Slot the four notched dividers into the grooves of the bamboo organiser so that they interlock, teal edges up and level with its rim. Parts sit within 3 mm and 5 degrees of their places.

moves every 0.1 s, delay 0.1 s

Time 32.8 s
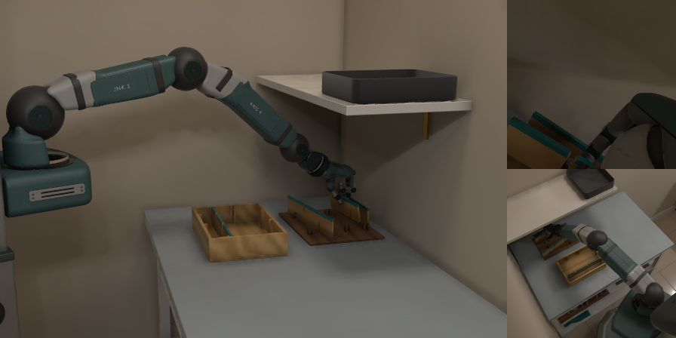C513 R559623685519594527593474524000t515538624i516554625m506544564e458529627

R484472491500500501500
R478474488
R475478487
R478483488
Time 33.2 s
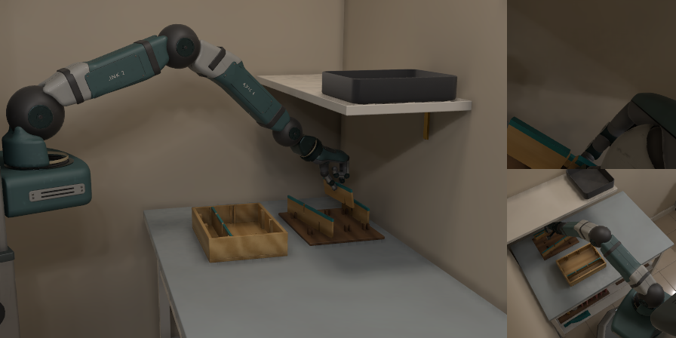C513 R551612681519594527594474524000t515538624i516554625m506544563e453514625

R484488491
R492494495
R497498499500500500500
R500500500
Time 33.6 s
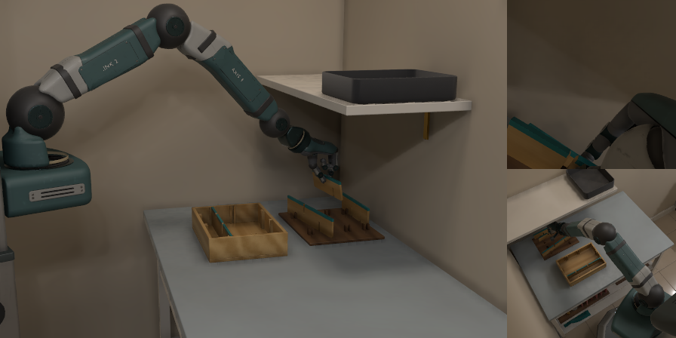C513 R546608678519594527594474524000t515538624i516554625m506544563e450509623

hold
R500500498
R498501489500502501500
R497502477500503501500
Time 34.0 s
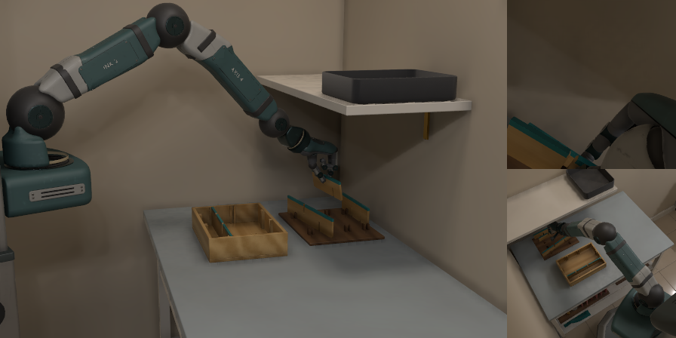C513 R545608676519594527594474523000t515538624i516554625m506544563e450508623

R494503463500505501500
R492503453500507501500i501494498m500501499
R490505444499508502500
R489505440499509502500
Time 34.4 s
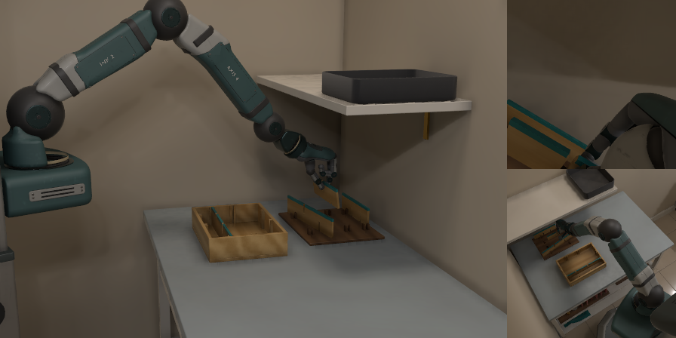C513 R542609658520595525596476515000t515539624i516554625m506545563e449502615

R487505439500509502500t502507498
R485506439500510503500
R484506439499510503500
R482506439499510503500
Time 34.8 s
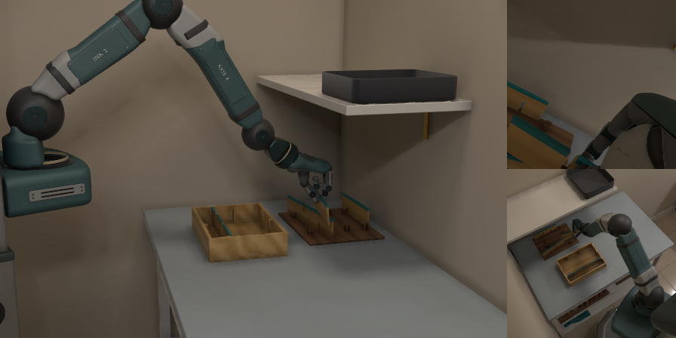C513 R536612633520595522598479501000t516538624i516554625m506545562e448497606

R479506440500510502500
R477506441500511502500
R475506442500511502500
R472507443500511503500
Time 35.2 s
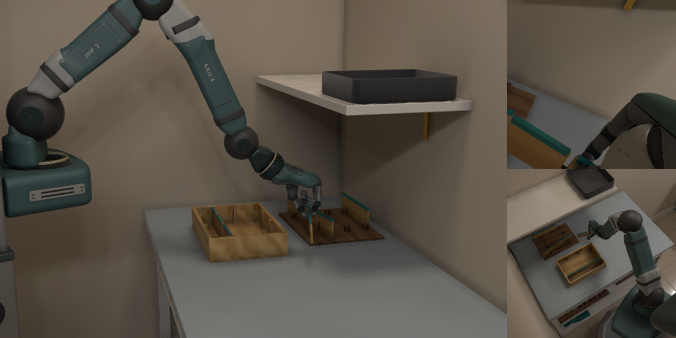C513 R527614610521596519597482486000t516538624i516554625m506545562e445493596

R469507444500511503500
R467507445500512503500
R465506447500512502500
R462507449500512502500
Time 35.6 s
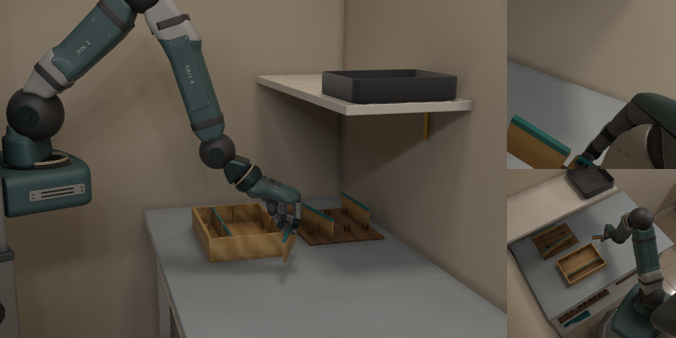C513 R515617590520596517595485472000t516539624i516554625m506545562e443490589

R459508452500512503500
R458510455500512503500
R463515462501511502500
R470520470501509502500
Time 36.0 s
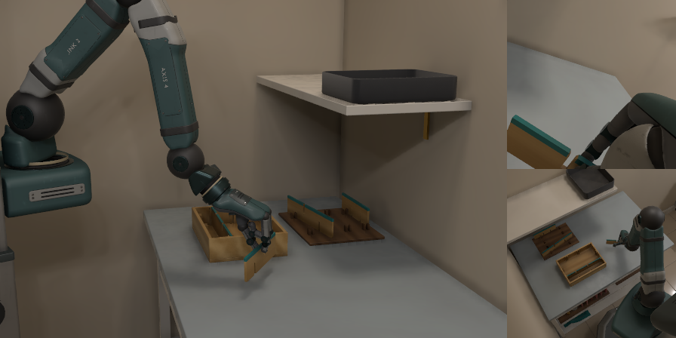C513 R497621570520597514588488455000t516539624i516554625m506545562e440489577

R481521480500506502500
R490518489500503501500
R496512495
R499507498499500500500
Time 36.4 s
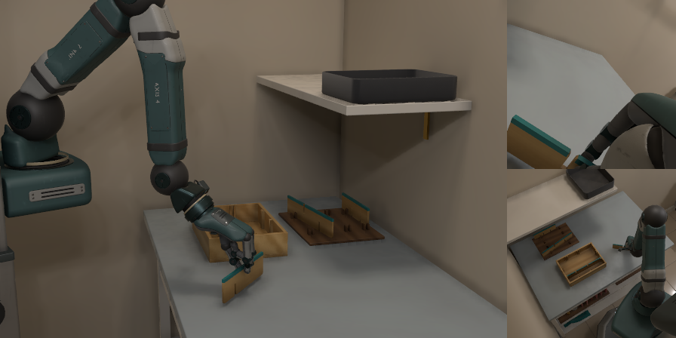C513 R491629565520597513586490449000t516539624i516554625m506545562e444494573

R500503499496495502500
R501500501492490503500
R502499502487485504500
R501499502484482505500
